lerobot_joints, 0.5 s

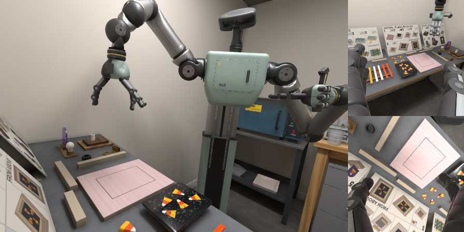R joints -22 142 3 106 -52 36 33, 475 -457 271, -3 -5 -100, -14 99 -5, 113, tips 0 -67 145, 23 101 131, 0 64 147, -23 102 129. L joints -5 32 28 143 -66 13 154, 424 138 346, 47 -88 -7, -88 -47 -5, 126, tips 0 76 145, 23 -74 147, 0 -74 147, -23 -74 147. Torso joints 821. Base. Camera 1000 -162 338, -98 -14 -17, -16 98 8
{"right_j1.pos": -22.5, "right_j2.pos": 142.0, "right_j3.pos": 3.4, "right_j4.pos": 106.0, "right_j5.pos": -51.8, "right_j6.pos": 35.9, "right_j7.pos": 33.1, "right_grip.pos": 90, "right_thumb_x.pos": 0.0, "right_thumb_y.pos": -66.7, "right_thumb_z.pos": 145.4, "right_index_x.pos": 23.0, "right_index_y.pos": 101.1, "right_index_z.pos": 130.6, "right_middle_x.pos": 0.0, "right_middle_y.pos": 64.1, "right_middle_z.pos": 147.1, "right_ring_x.pos": -23.0, "right_ring_y.pos": 102.4, "right_ring_z.pos": 129.0, "left_j1.pos": -5.3, "left_j2.pos": 32.3, "left_j3.pos": 28.4, "left_j4.pos": 142.9, "left_j5.pos": -66.3, "left_j6.pos": 12.9, "left_j7.pos": 153.7, "left_grip.pos": 100, "left_thumb_x.pos": 0.0, "left_thumb_y.pos": 75.8, "left_thumb_z.pos": 144.9, "left_index_x.pos": 23.0, "left_index_y.pos": -74.1, "left_index_z.pos": 146.5, "left_middle_x.pos": 0.0, "left_middle_y.pos": -74.1, "left_middle_z.pos": 146.5, "left_ring_x.pos": -23.0, "left_ring_y.pos": -74.1, "left_ring_z.pos": 146.5, "t1.pos": 821.1, "forward.pos": 0.0, "left.pos": 0.0, "turn_left.pos": 0.0}

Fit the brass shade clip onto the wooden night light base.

{"right_j1.pos": -23.7, "right_j2.pos": 132.9, "right_j3.pos": 0.5, "right_j4.pos": 118.8, "right_j5.pos": -61.3, "right_j6.pos": 15.8, "right_j7.pos": 8.0, "right_grip.pos": 65, "right_thumb_x.pos": 0.0, "right_thumb_y.pos": -53.5, "right_thumb_z.pos": 145.5, "right_index_x.pos": 23.0, "right_index_y.pos": 103.1, "right_index_z.pos": 129.3, "right_middle_x.pos": 0.0, "right_middle_y.pos": 43.6, "right_middle_z.pos": 146.9, "right_ring_x.pos": -23.0, "right_ring_y.pos": 102.1, "right_ring_z.pos": 129.3, "left_j1.pos": -5.3, "left_j2.pos": 32.2, "left_j3.pos": 28.3, "left_j4.pos": 142.8, "left_j5.pos": -66.3, "left_j6.pos": 12.9, "left_j7.pos": 153.5, "left_grip.pos": 100, "left_thumb_x.pos": 0.0, "left_thumb_y.pos": 75.8, "left_thumb_z.pos": 144.9, "left_index_x.pos": 23.0, "left_index_y.pos": -74.1, "left_index_z.pos": 146.5, "left_middle_x.pos": 0.0, "left_middle_y.pos": -74.1, "left_middle_z.pos": 146.5, "left_ring_x.pos": -23.0, "left_ring_y.pos": -74.1, "left_ring_z.pos": 146.5, "t1.pos": 821.9, "forward.pos": 0.0, "left.pos": 0.0, "turn_left.pos": 0.0}
